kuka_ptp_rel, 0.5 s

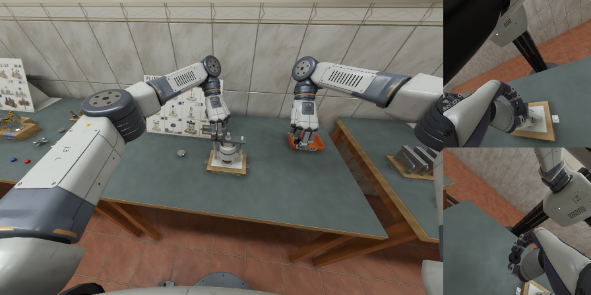R joints 107 33 -110 69 130 -116 -139, 529 -246 191, -1 -1 -100, -100 5 1, 22, tips 16 26 124, 24 63 125, 6 63 125, -10 43 56, -22 42 51. L joints 95 9 -90 46 127 -111 -115, 573 55 178, 0 -1 -100, 93 36 -1, 21, tips 15 -28 125, 24 -64 125, 6 -63 125, -10 -43 56, -22 -42 51. Torso joints 607. Base. Head 3 45. Camera 133 4 541, 71 4 -70, 6 -100 0

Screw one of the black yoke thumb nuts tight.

R: PTP_REL {A1 -0.11, A2 -0.12, A3 -0.03, A4 -0.19, A5 -0.05, A6 0.01, A7 -0.10}
R: GRIP(6.3)
L: PTP_REL {A1 7.01, A2 4.83, A3 -16.44, A4 6.98, A5 17.53, A6 15.42, A7 10.04}
L: GRIP(24.7)
L: SET_thumb({thumb_x -1.2, thumb_y 15.1, thumb_z 3.3})
L: SET_index({index_x 0.5, index_y -6.7, index_z 1.0})
L: SET_middle({middle_x 0.0, middle_y -5.9, middle_z 0.9})
